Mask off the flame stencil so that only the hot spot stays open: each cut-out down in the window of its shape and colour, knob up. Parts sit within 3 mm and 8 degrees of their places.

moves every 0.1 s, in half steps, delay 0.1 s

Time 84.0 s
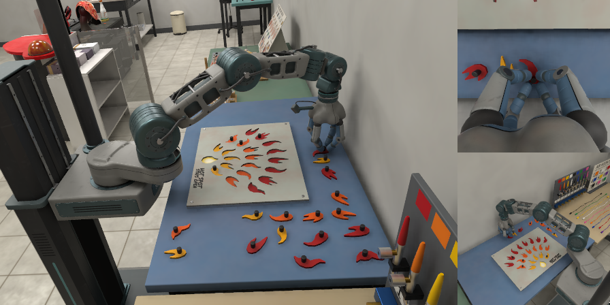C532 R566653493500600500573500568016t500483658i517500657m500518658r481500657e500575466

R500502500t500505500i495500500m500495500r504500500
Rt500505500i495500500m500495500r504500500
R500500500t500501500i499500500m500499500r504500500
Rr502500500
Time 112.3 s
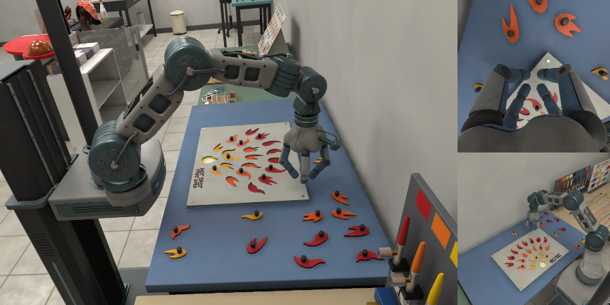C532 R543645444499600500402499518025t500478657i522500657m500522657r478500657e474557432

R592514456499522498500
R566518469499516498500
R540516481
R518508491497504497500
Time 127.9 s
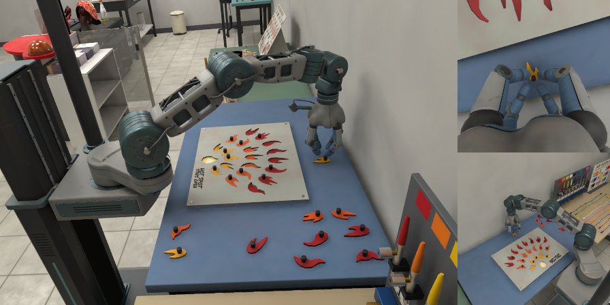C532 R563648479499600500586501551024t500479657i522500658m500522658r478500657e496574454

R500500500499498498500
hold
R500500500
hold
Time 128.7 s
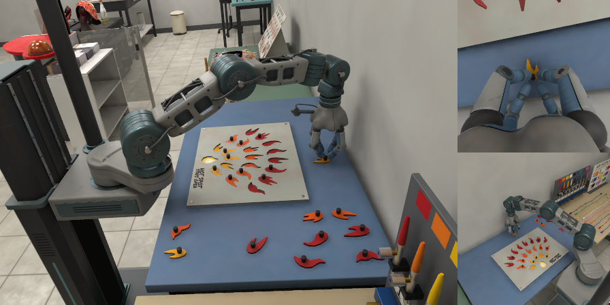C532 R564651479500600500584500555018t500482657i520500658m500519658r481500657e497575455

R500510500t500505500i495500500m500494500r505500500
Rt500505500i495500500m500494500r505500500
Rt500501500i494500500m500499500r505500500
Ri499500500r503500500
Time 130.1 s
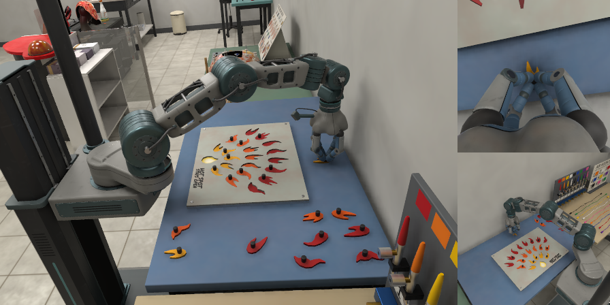C532 R564653479500600500584500554006t500488657i513500657m500512658r488500657e497576455

R454458513500530500500
R420472524500552500500e439456488
R391488532500570500500e420450487
R377498536500578500500e414450490
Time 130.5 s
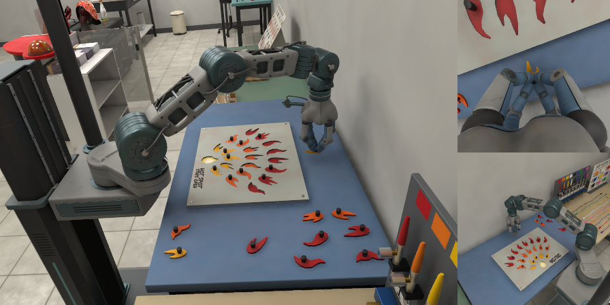C532 R554645482500600500594500535006t500488657i513500657m500512658r488500657e489568453

R375498536501580502500e416456490
R377500536501582502500
R377500536501582502500
R376500538501580502500
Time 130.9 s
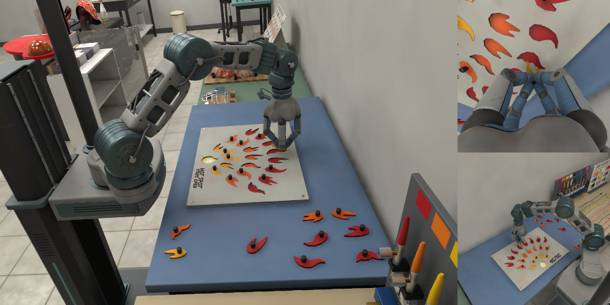C532 R528645489501600500597499476006t500488657i513500657m500512658r488500657e470558452

R376500538501580502500
R377500536501580502500
R379500535501580502500e431480496
R385498534501576502500e439480496
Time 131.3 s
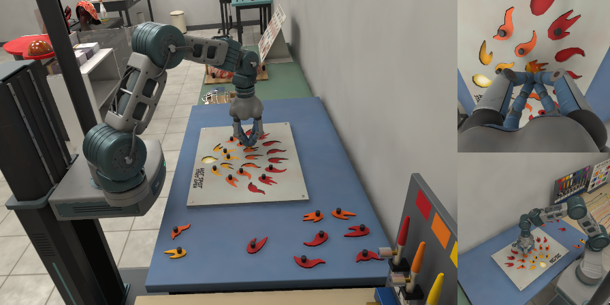C532 R501645497501600500567499426006t500488657i513500657m500512658r488500657e454550451

R397500532500568500500e456474500
R426508524501550502500e480478503
R456512514501532502500e495488505
R481508505
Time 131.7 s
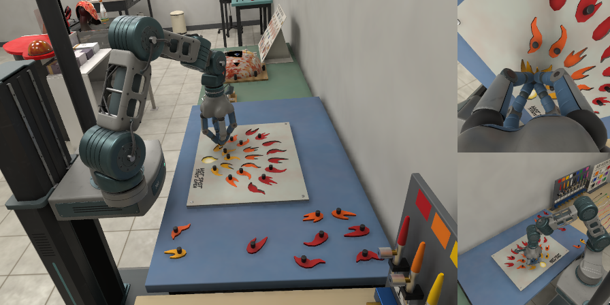C532 R480645504501600500524500403006t500488657i513500657m500512658r488500657e444546451

hold
R500500500501500502500
hold
hold
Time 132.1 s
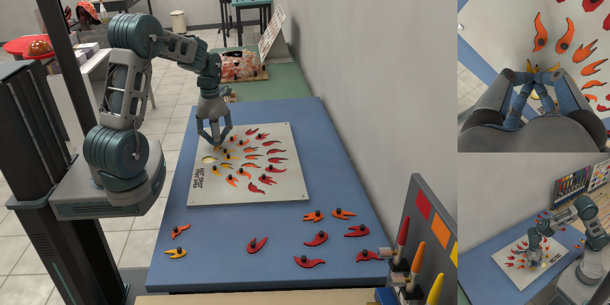C532 R477646505500600500518500402006t500488657i513500657m500512658r488500657e444545452

R498510501
R498520499500502500500
R498522499
R500516500
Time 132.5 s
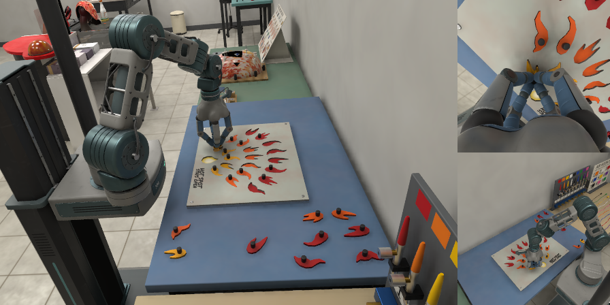C532 R477649504500600500517500401006t500488657i513500657m500512658r488500657e445546452

R500512500
R500508500
R500504500
R500502500
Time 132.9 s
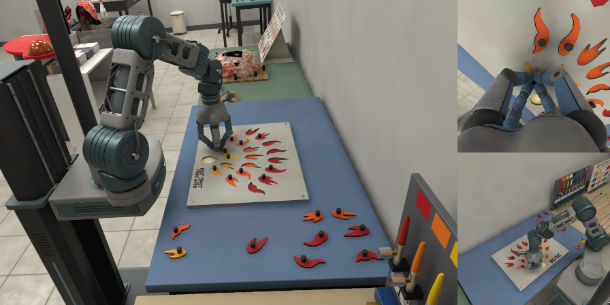C532 R477651504500600500517500401006t500488657i513500657m500512658r488500657e445546453

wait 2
Rt500508496i487500493m500486493r512500493
Rt500503499i496500498m500495498r504500498
Rt500499500i501500500m500501500r499500500
Rt500497500i503500500m500503500r497500500
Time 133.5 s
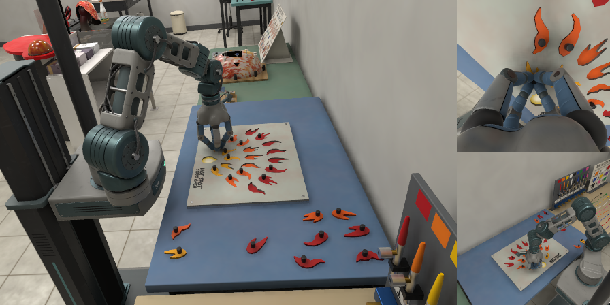C532 R477652504500600500517500401007t500487658i514500658m500513658r487500657e445546453

Rt500495500i505500500m500505500r495500500
Rt500491499i509500499m500510499r491500499
Rt500493500i507500500m500508499r493500500
Rt500496500i504500500m500505499
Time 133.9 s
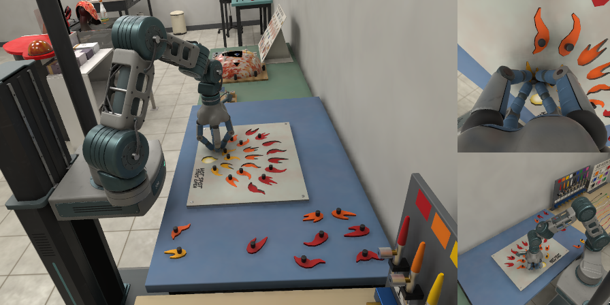C532 R477652504500600500517500401020t500480657i520500657m500520658r481500657e445546453

R500496500m500501500
R500482500
R499468496
R494470479500504500500
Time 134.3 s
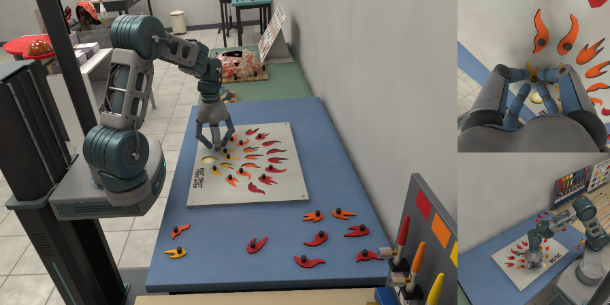C532 R477649504500600500517500401025t500478657i522500657m500522657r478500657e445546453

R488478458500506500500
R482488426500512500500
R474496399500516500500
R471500386500518500500
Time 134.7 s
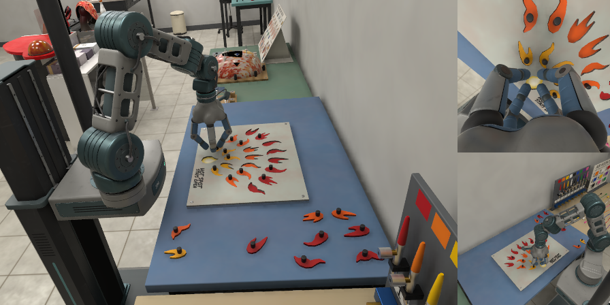C532 R474645493500600500510500401025t500478657i522500657m500522658r478500657e440542445

R470500384498518501500
R471500386498518501500
R471500386498518501500
R470500384499518502500
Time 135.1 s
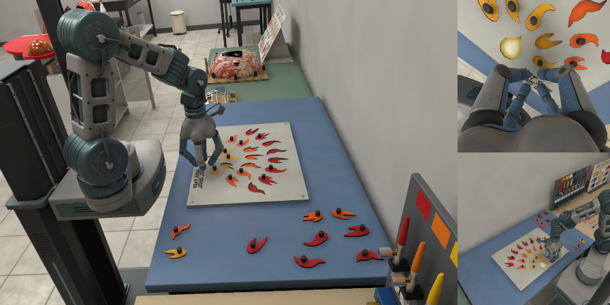C532 R468645468501600501497501400025t500478657i522500657m500522658r478500657e426537430

R473500385499518502500
R471500386498518501500
R471500386498518501500
R471500386498518501500e434500495
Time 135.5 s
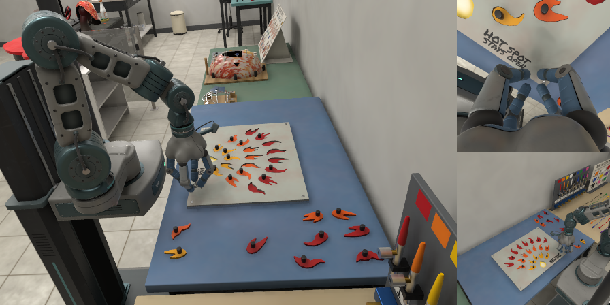C532 R461645443500600501484501401025t500478657i522500657m500522658r478500657e412536420

R471500388498518501500e442502510
R471506394498518501500e461502509
R476514405500516500500e482502501
R485518430500510500500e496504499
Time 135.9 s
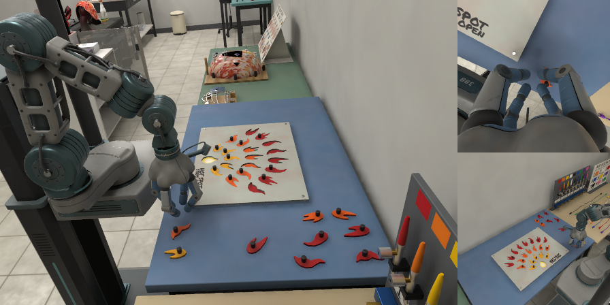C532 R455646419500600501471501404025t500478657i522500657m500522658r478500657e400536420

R488516458498506501500e502504501
R495508483
R501502496
hold
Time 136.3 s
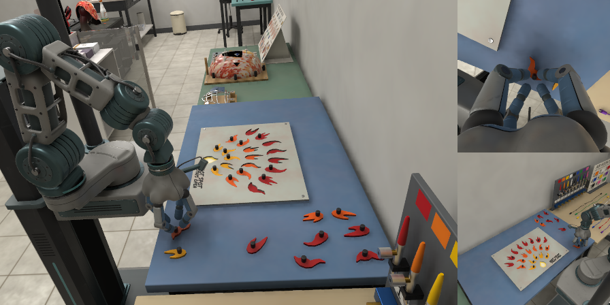C532 R453649411500600500467500406025t500478657i522500657m500522658r478500657e400536419

hold
R498514501t500505500i495500500m500495500r504500500
R498526499
R498524499t500505500i495500500m500495500r505500500
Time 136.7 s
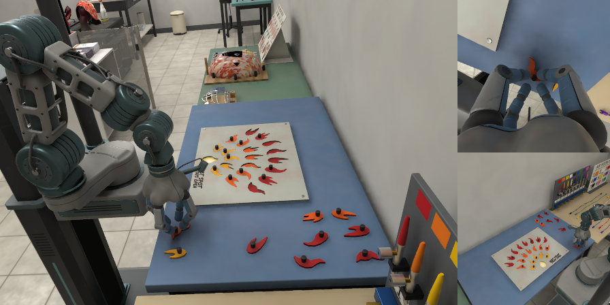C532 R453652411500600500467500406019t500481658i520500658m500519658r481500657e401537419

R500514500t500505500i495500500m500495500r505500500
R500506500t500505500i495500500m500495500r505500500
Rt500505500i495500500m500495500r505500500
Rt500505500i495500500m500494500r505500500
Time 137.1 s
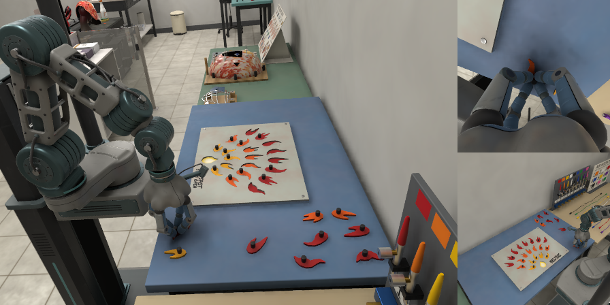C532 R453654411500600500467500406010t500486658i515500658m500515658r485500657e403537419

Rt500501499i499500499m500498499r501500499
Rt500505497i493500496m500492495r507500496
Rt500509494i486500492m500486491r513500492
Rt500512493i483500490m500482489r516500490
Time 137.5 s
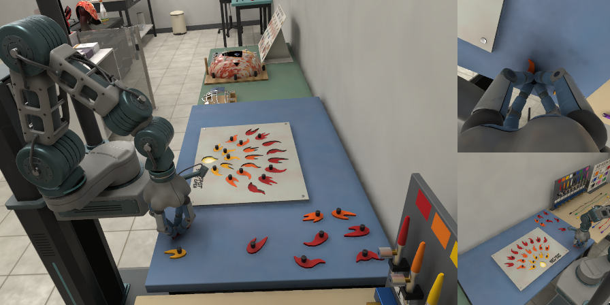C532 R453654411500600500467500406007t500487657i513500657m500514658r487500657e403537419

Rt500511494m500483490r515500491
Rr515500492
Rm500484491
R500498500
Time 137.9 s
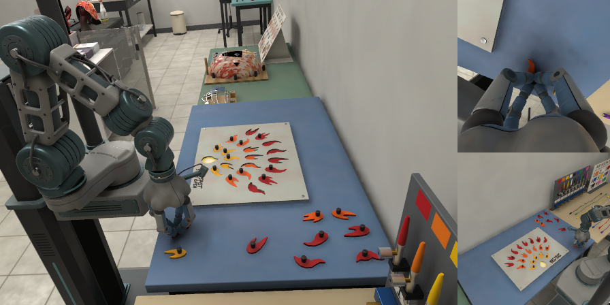C532 R453654411500600500467500406006t500488657i513500657m500513657r487500656e403537419

R500484500
R501470502500498500500
R507460509500482500500
R515460519500460500500
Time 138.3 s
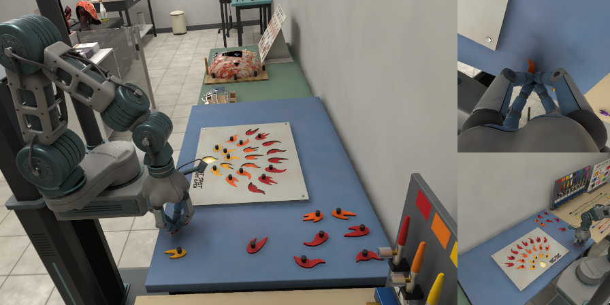C532 R453649411500600500469500405006t500488657i513500657m500513657r487500657e400537419

R527474532500430500500
R533492543500404500500
R538500548500392500500
R538500550500390500500
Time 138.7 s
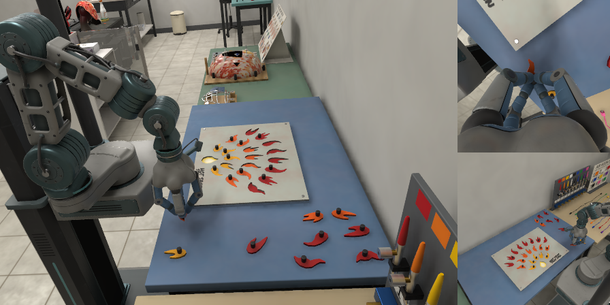C532 R459645419500600500526500403006t500488657i513500657m500513657r487500657e400536419

R537500550501390502500
R536500548502390501500
R538500548502390499500
R538500550502390499500e541504512
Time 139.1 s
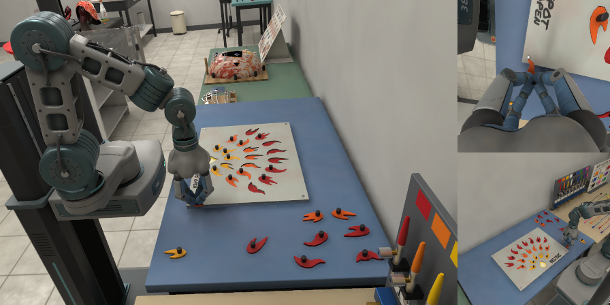C532 R467645429500600500588500453006t500488657i513500657m500513657r487500657e409536419

R538500550500390500500
R536500548500390500500
R536500548501390498500
R537500550501390498500
